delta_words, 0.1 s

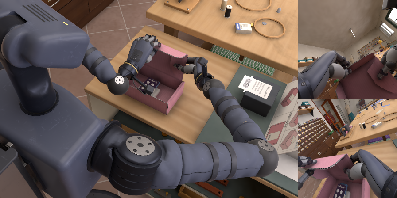R 131 858 848, -79 41 46, 51 3 86, 1, tips 16 43 122, 19 59 125, 5 59 124, -12 58 121, -28 58 109. L 48 784 860, 47 47 75, -25 88 -40, 1, tips 15 -41 125, 22 -57 126, 4 -57 125, -12 -57 121, -27 -56 109. Base. Camera 1800, 2 78 62, 100 -3 0

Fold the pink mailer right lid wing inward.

R right 0 tipaway 0 close 1t505534479i501476489m500491496r501496498l501499500 L right 2 up 12 away 4 tipnear 9 tipleft 6 open 6t500503500i500496500m500496500r500495500l500495500 B500500500
